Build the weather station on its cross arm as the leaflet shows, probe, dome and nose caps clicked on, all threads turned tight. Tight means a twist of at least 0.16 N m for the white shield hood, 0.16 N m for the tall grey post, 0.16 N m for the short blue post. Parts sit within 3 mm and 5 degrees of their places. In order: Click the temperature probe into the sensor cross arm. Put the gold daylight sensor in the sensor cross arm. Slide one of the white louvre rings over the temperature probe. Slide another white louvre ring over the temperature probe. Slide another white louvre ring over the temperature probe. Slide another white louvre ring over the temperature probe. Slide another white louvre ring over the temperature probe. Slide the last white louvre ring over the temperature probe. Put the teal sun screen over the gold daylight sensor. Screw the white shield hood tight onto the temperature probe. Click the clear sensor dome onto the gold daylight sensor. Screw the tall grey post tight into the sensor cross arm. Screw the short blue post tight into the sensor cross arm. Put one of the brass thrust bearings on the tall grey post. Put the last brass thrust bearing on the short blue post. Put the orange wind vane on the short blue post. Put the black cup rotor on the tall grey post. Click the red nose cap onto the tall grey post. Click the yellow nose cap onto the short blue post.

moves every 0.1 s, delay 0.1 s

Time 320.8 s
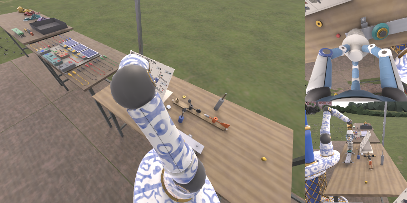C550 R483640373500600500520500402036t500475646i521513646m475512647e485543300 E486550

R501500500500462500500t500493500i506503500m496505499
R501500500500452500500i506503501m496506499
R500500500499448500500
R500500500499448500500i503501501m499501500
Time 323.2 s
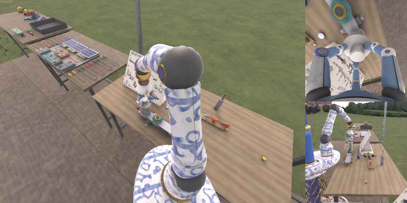C550 R483640372500600500400500494050t500467647i528516647m471516647e511537308 E486550

R500500500500447500500
R500500500500447500500e504500503
R500500500500448500500
R499500500500448500500
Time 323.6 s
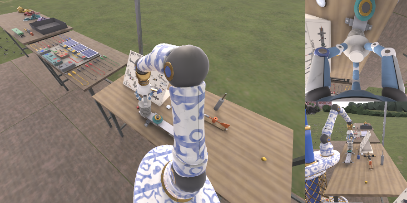C550 R483640373500600500434500424050t500467647i528516647m471516647e514538310 E486550

R500500500500448500500
R500500500500448501500
R500499500500448501500
R501500499500450500500e513503506
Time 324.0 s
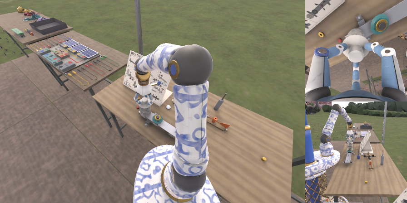C550 R483641373500600500507500400050t500467647i528516647m471516647e518538312 E486550

R500501499500459500500e529508514
R500500500500470501500e541513521
R501498501500484501500e531510514
R499498500
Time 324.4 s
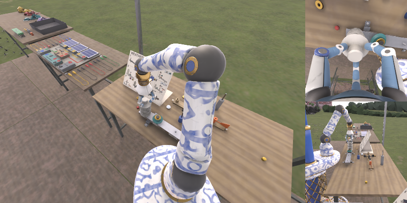C550 R483641372500600500559500419050t500467647i528516647m471516647e531542318 E486550

hold
hold
Rt500503500i497498500m502499500
R500500500500501500500t500505500i495497500m504498500e505502502
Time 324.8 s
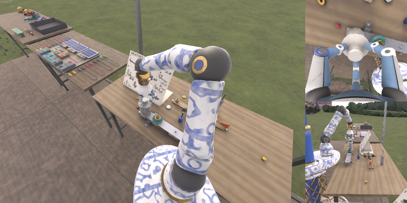C550 R483640372500600500560500420050t500467647i528516647m471516647e531542318 E486550

R500500500500502500500m504498500e507503503
Rt500505500i495497500m504498500e506503503
R500500500500501500500t500505500i495497500m504498500
R500499500500502500500t500505500i495497500m504498500e504502502
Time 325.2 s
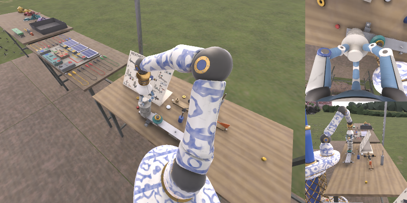C550 R483641372500600500558500419038t500473647i523513647m475514647e533544319 E486550

R500499500500503500500t500499500i495497500m504498500e506503503
R500500499500505500500t500501500i498499500m501500500e504502502
R500500499500513500500t500510496i489494494m510494495
R500500500500523500500t500519492i480489488m520488489
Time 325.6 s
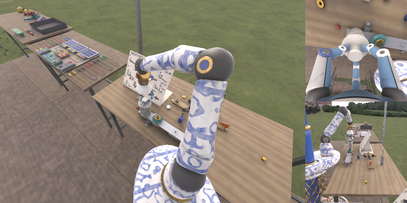C550 R483640372500600500552500415034t500473647i520511648m478513647e534544320 E486550

R500500500499536500500i479490488
R500500500499547500500i481490490m518488491
R500499500500551500500t500517493i480489489m519487490
R500499500500552499500t500519492i477487487m521485488
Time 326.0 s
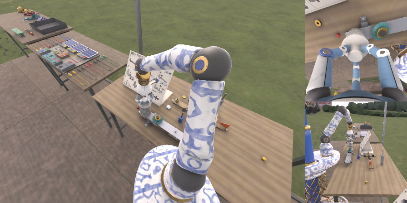C550 R483641372500600500496500400031t500476646i519511646m479513646e530542317 E486550

R500500500500552499500t500521490i475486484m524484485
R501500501500552500500i474485484m525483485
R501500501500553500500
R501500501499553499500
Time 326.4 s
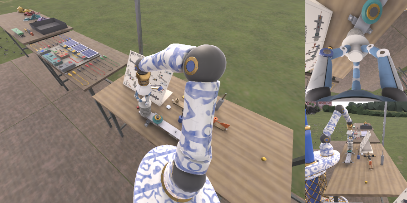C550 R483641372500600500427500432030t500477646i518511646m479513646e524540315 E486550

R501500501499552499500
R501500501500552500500
R502500501500552500500
R502500501500552499500
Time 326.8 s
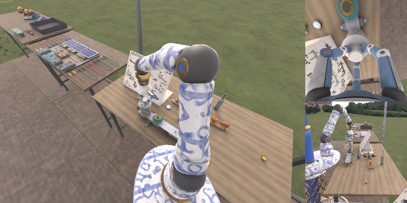C550 R482641372499600500400499505030t500477646i519511647m480514646e520538312 E486550

R502500501499553499500
R503500501499553499500i473485483m523481486
R503500501500552499500
R503500501500552499500
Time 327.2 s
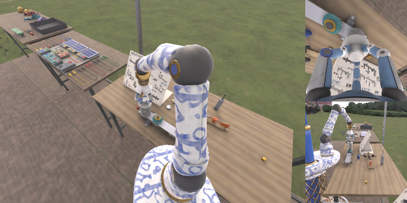C550 R482641372500600500433500574030t500477646i520511647m480514646e515538311 E486550

R503500500500552500500
R504500500500552499500
R504500500500552499500
R503500500499552499500i472487482m521481486
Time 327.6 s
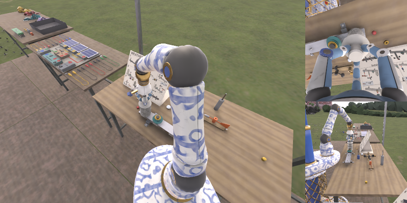C550 R482641373500600500506500600030t500476646i520510647m481513646e512538309 E486550

R503500499499552500500
R503500499500552500500
R503500499500552499500
R503500499500552499500
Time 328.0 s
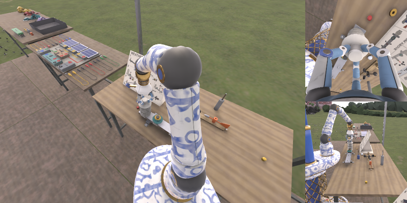C550 R482641373499600500575500567030t500476646i519510646m480512646e508538308 E486550

R503500498500553499500
R503500498500553499500
R502500499500552500500
R502500499500552500500i473488484
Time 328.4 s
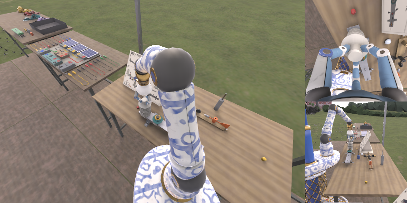C550 R483641373500600500600500493030t500475646i519510646m479511646e505538306 E486550

R502500499500552499500
R501500499500552499500e495501498
R501500499500552500500i476487485
R501500500500548500500
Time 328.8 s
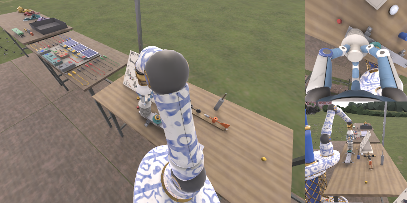C550 R483641373500600500565500424030t500475646i517511646m478511646e502538305 E486550

R500499500500530499500t500522490i477486485m525485485e489501497
R500499501500511499500
hold
hold
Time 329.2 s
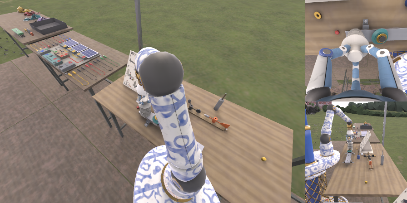C550 R483641372500600500533500406030t500476646i517511646m478512646e499539304 E486550

Rt500517493i482488489m519487490
R501500500500498500500t500506498i493496497m507495497
R501500500500496500500t500499500i501500500m499500500
R501500500500493500500t500499500i501500500m499501500
R500500500500484499500t500498500i502501500
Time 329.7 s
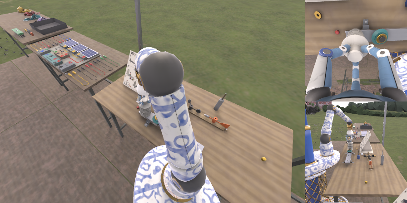C550 R483641372500600500537500407034t500474647i518512646m476512646e500538304 E486550

R500500500500474499500t500498500i502501500m499501500
R500500500500462500500t500495500i507503500m497503500
R500500500500452501500t500493500i509504500m495504500
R500500500499447500500m497503500
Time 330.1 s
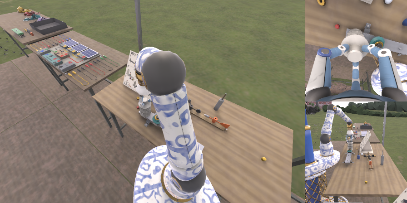C550 R483641373500600500575500433042t500470647i523514646m473514646e502538305 E486550

R500500500500447500500t500498500
R500500500500447501500
R501499500500447500500
R500499500500447500500
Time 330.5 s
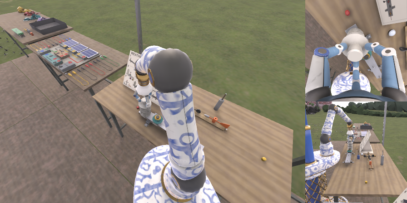C550 R483641373500600500600500508051t500466647i528517646m471516646e506538307 E486550

R500500500499447500500
R500500500499447500500
R500500500500447501500
R500500500500446501500
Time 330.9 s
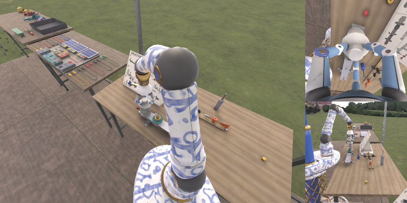C550 R483641372500600500563500577051t500467647i529517646m471516646e509538308 E486550

R500500500500447500500
R500500500500447500500
R500500500500447500500
R501500500500447500500
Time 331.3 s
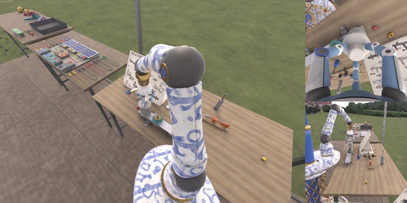C550 R483641372500600500488500599051t500467647i529517646m471516646e513538309 E486550

R501500500499447500500
R500499500499447501500
R500499500500446501500
R500500500500446500500
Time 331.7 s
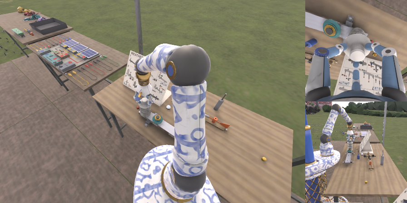C550 R483641373500600500420500560051t500467647i529517646m471516646e516538311 E486550

R500500500500447500500
R500500500500447501500
R500500499500447501500
R500500500501447500500
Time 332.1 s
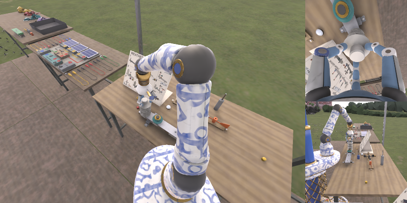C550 R483641373500600500401500483051t500467647i529517646m471516646e520539313 E486550

R500499500501447500500
R500499500500447501500
R500500500500447501500
R500500500500447500500
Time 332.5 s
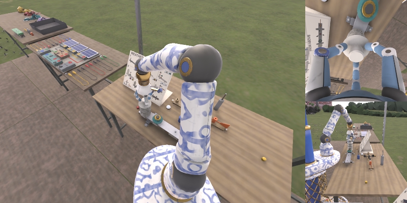C550 R483641373500600500444500417051t500467647i529517646m471516646e525540315 E486550

R500499499501447500500
R500500500501447501500
R500500500500448501500
R500500500500453500500
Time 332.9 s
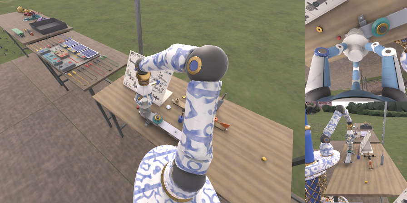C550 R483641373500600500521500402051t500467647i529517646m471516646e530542318 E486550

R500500499500458500500e521511511
R499500498500462501500e539526523
R500500499500467501500e551543534
R501499501500477501500e546548533
